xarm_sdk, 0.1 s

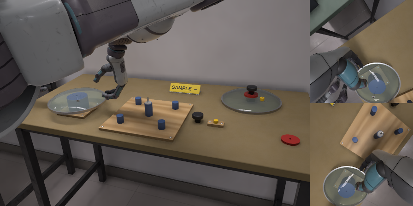R 726 4 130, 2 82 -57, -2 -57 -82, 46, tips 22 25 153, 30 91 155, 6 91 154. L 727 282 130, -2 -82 -57, -1 -57 82, 46, tips 22 -25 153, 30 -91 155, 6 -91 154. Camera -171 -568 525, 85 33 -42, 34 -94 -5
right.set_servo_cartesian([725.7, 4.2, 129.7, -124.7, 0.1, -1.5])
right.set_gripper_position(330)
right.move_thumb(21.5, 24.6, 153.4)
right.move_index(29.7, 90.9, 154.7)
right.move_middle(5.9, 91.4, 154.4)
left.set_servo_cartesian([726.9, 281.6, 130.0, 124.8, 0.0, -1.1])
left.set_gripper_position(329)
left.move_thumb(21.6, -24.8, 153.2)
left.move_index(29.7, -91.4, 154.6)
left.move_middle(6.0, -91.4, 154.3)

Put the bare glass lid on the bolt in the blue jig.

right.set_servo_cartesian([725.3, 4.0, 124.6, -124.7, 0.1, -1.5])
right.set_gripper_position(329)
right.move_thumb(21.7, 24.7, 153.4)
right.move_index(29.6, 90.8, 155.0)
right.move_middle(5.9, 91.5, 154.3)
left.set_servo_cartesian([728.4, 281.8, 125.4, 124.9, 0.0, -1.2])
left.set_gripper_position(332)
left.move_thumb(21.7, -24.5, 153.3)
left.move_index(29.6, -91.4, 154.5)
